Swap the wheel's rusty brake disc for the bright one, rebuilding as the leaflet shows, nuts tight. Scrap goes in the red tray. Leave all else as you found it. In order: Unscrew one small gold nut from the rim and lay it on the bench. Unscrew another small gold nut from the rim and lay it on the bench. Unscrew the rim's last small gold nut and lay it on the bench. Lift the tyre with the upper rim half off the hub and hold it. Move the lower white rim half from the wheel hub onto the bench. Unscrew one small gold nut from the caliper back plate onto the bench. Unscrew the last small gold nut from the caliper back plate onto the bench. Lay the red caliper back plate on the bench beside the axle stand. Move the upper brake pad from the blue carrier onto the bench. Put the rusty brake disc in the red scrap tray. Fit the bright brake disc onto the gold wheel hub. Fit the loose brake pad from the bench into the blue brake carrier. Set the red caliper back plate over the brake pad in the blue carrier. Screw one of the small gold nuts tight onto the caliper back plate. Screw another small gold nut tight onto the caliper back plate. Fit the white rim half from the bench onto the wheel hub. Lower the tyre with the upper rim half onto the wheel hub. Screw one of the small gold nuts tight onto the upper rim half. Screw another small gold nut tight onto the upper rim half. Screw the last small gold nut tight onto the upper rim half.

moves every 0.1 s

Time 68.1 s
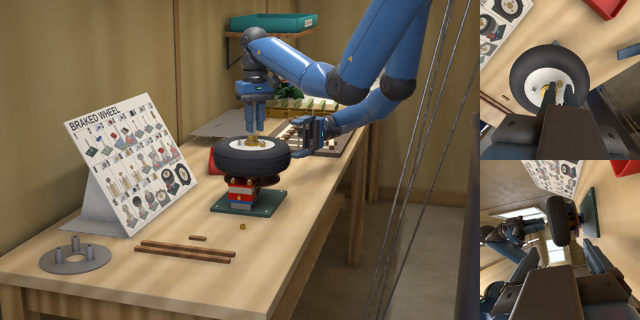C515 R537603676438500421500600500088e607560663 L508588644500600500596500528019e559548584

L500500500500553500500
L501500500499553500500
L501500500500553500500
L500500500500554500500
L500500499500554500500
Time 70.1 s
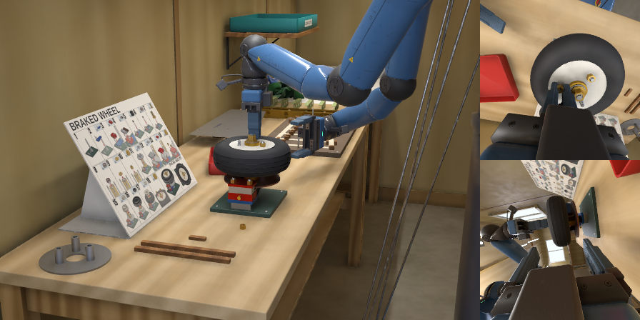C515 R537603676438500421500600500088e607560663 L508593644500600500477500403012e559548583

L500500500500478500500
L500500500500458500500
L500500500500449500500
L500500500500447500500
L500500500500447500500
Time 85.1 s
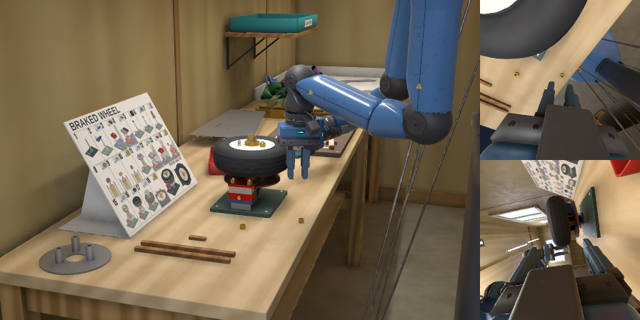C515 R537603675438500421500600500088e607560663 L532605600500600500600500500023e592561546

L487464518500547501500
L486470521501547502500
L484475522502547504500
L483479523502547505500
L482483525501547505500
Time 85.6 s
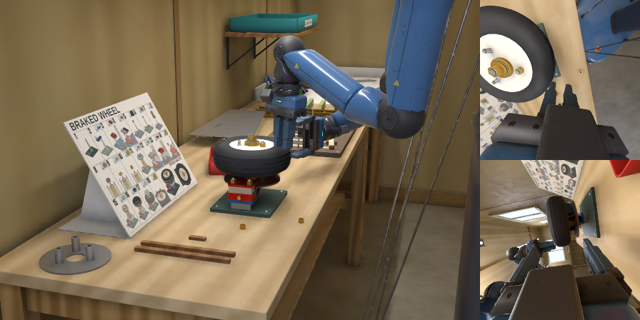C515 R537603676438500421500600500088e607560663 L524590612495600505562507422018e581560556

L481487527500546505500
L481490527499543504500
L483493525498539503500
L485495522498533501500
L487497518498526500500
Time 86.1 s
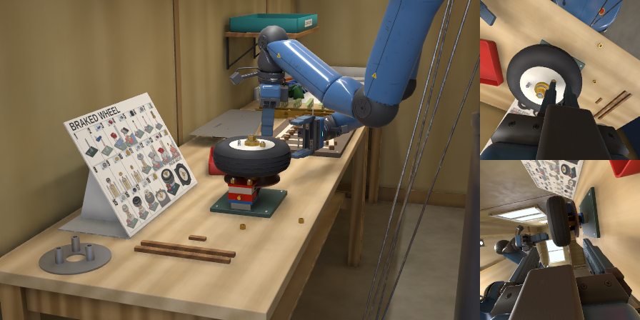C515 R537603676438500421500600500088e607560663 L514586626495600506495506400018e570557568

L491499513498519500500
L494499509498513500500
L497499505499507500500
hold
hold
hold
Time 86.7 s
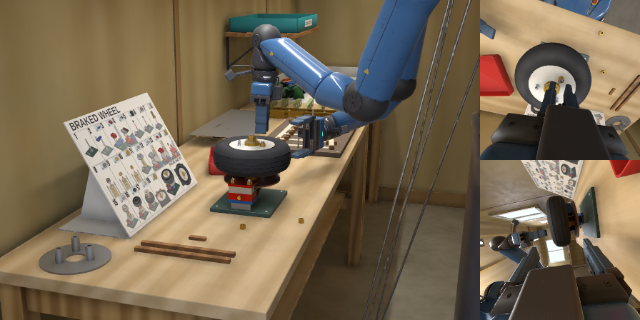C515 R537603676438500421500600500088e607560663 L512586629496600504478503403018e566555572

hold
L501506499498499498500
L503513499496499496500
L502514499497499497500
L501511500
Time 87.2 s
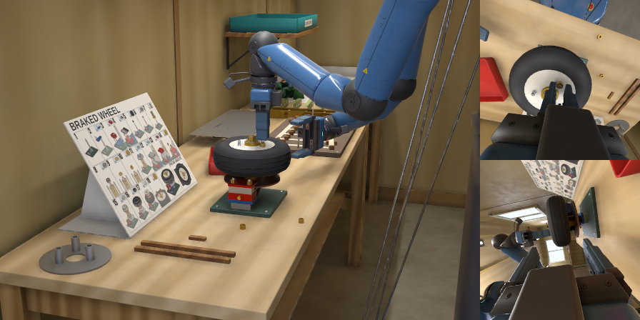C515 R537603676438500421500600500088e607560663 L513591629500600500479500402018e566554573

L500509500
L500507500
L500504499
hold
L500500500
L500500500500500500482
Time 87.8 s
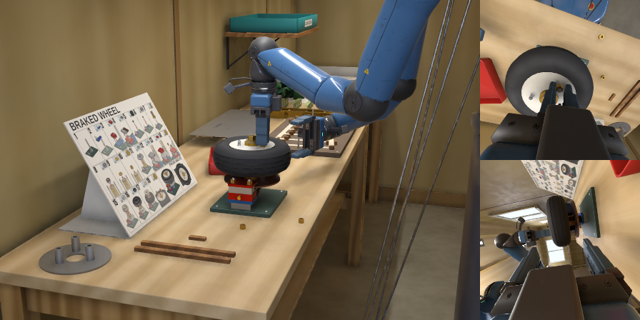C515 R537603676438500421500600500088e607560663 L513593629499600500479500402018e566555572

hold
hold
hold
L500499500500496499500
L500499500500478499500
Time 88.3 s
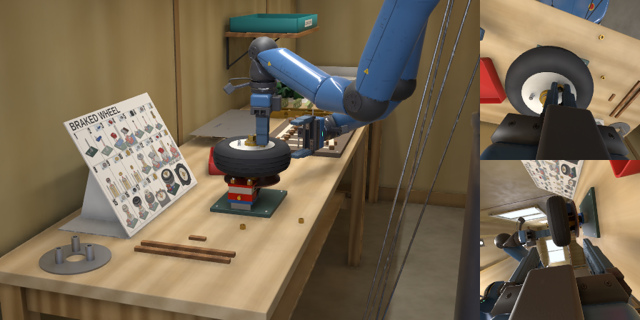C515 R537603676438500421500600500088e607560663 L513593629500600500481500402012e566554572

L500500500500458500500
L500500499499448500500
L500499499499446500500
L500500499500447500500
L500500499500447500500
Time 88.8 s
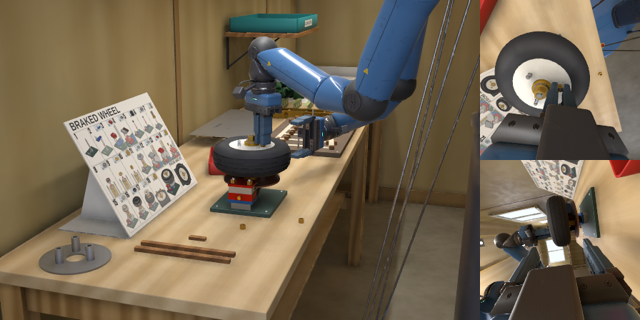C515 R537603676438500421500600500088e607560663 L513593629500600500566500425012e566554572

L500500499500446500500
L500500499499447500500
L500500499500447500500
L500500499500447500500
L500500499500447500500
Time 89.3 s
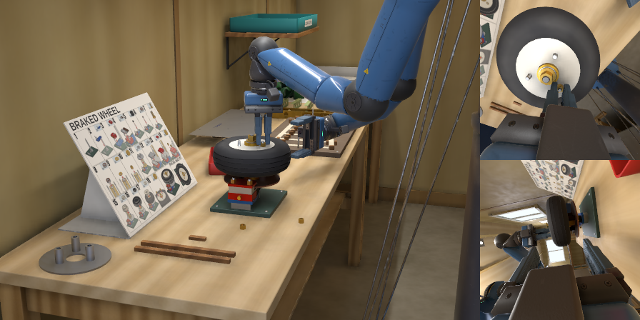C515 R537603676438500421500600500088e607560663 L513593629500600500599500515012e566554572

L500500499500447500500
L500500499500447500500
L500500499500447500500
L500500499500447500500
L500500499500447500500
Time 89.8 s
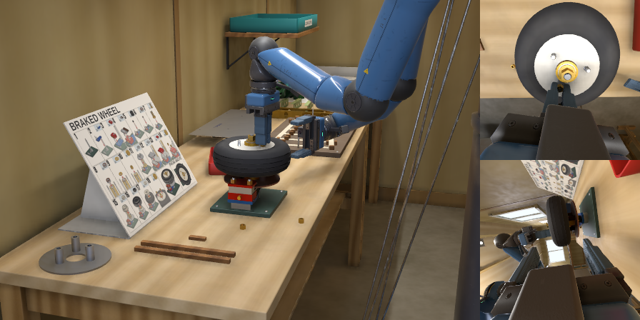C515 R537603676438500421500600500088e607560663 L513593629500600500540500592012e566554572

L500500499500447500500
L500500499500447500500
L500500499500447500500
L500500499500447500500
L500500499500447500500
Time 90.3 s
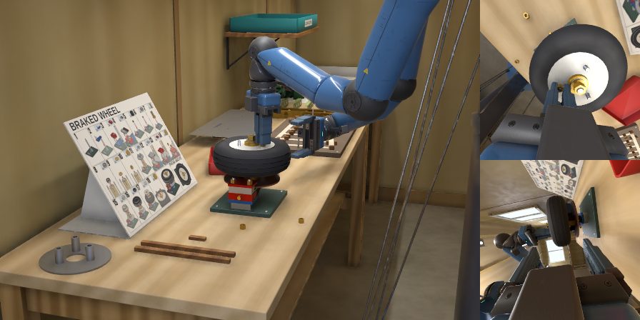C515 R537603676438500421500600500088e607560663 L513593629500600500444500583012e566554573

L500500499500447500500
L500500499500446500500
L500500499500446500500
L500500499500447500500
L500500499500451500500
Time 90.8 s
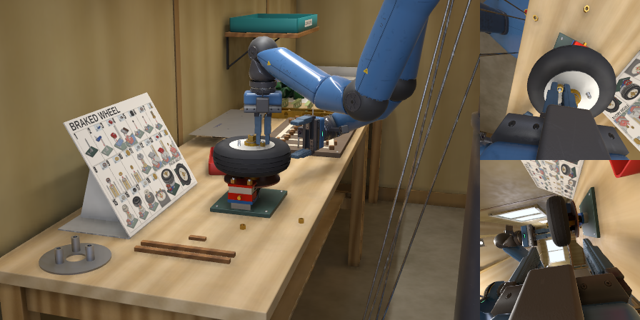C515 R537603676438500421500600500088e607560663 L513593629500600500400500497012e566554573

L500500499500469500500
hold
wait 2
L500500499500500500510
L500500499500500500507
hold
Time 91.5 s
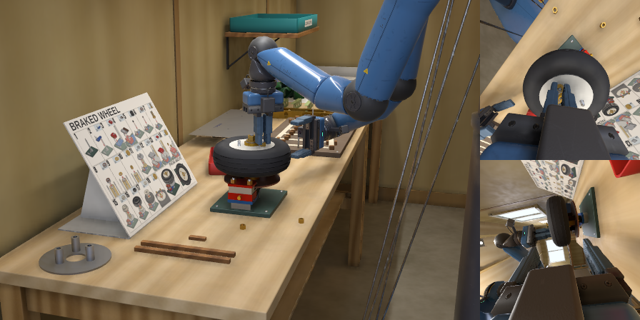C515 R537603676438500421500600500088e607560663 L513593629500600500405500470012e566554573

hold
hold
L500500499
L500495500
L500485500
